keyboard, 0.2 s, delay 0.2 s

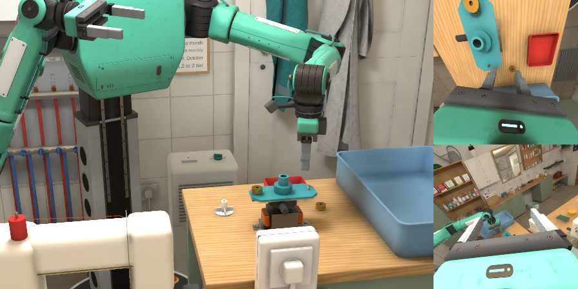R -186 229 1273, 96 7 -26, -27 17 -95, 110. L 217 585 1364, -1 100 -1, 13 1 99, 41. Base. Camera 733, 0 37 93, 100 0 0

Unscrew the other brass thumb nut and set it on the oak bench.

L> a14 r4 s8 e10
